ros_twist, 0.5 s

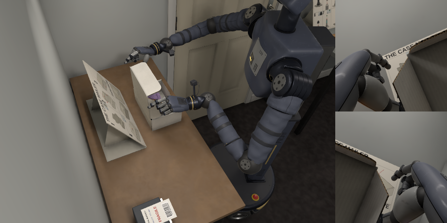R 660 -178 199, 60 53 -60, 61 18 77, 52, tips 19 1 125, 16 93 125, 7 43 74, -10 40 66, -21 39 59. L 542 119 198, 80 2 -60, -57 -28 -77, 52, tips 17 -1 125, 15 -93 126, 7 -44 74, -10 -40 66, -21 -39 59. Base. Camera 537 889 1068, -4 -66 -75, -100 4 1

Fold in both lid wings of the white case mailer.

right_twist: {linear: {x: -0.034, y: 0.013, z: -0.003}, angular: {x: 0.01, y: -0.02, z: -0.05}}
right_gripper: {position: 0.052}
right_thumb: {thumb_x: -0.005, thumb_y: -0.001, thumb_z: 0.000}
right_index: {index_x: 0.000, index_y: 0.000, index_z: 0.000}
right_middle: {middle_x: 0.000, middle_y: 0.000, middle_z: 0.000}
right_ring: {ring_x: 0.000, ring_y: 0.000, ring_z: 0.000}
right_little: {little_x: 0.000, little_y: 0.000, little_z: 0.000}
left_twist: {linear: {x: -0.011, y: -0.035, z: -0.002}, angular: {x: 0.00, y: -0.03, z: 0.03}}
left_gripper: {position: 0.052}
left_thumb: {thumb_x: -0.005, thumb_y: 0.000, thumb_z: -0.003}
left_index: {index_x: 0.000, index_y: 0.000, index_z: 0.000}
left_middle: {middle_x: 0.000, middle_y: 0.000, middle_z: 0.000}
left_ring: {ring_x: 0.000, ring_y: 0.000, ring_z: 0.000}
left_little: {little_x: 0.000, little_y: 0.000, little_z: 0.000}
cmd_vel: {linear: {x: 0.000, y: 0.000}, angular: {z: 0.000}}
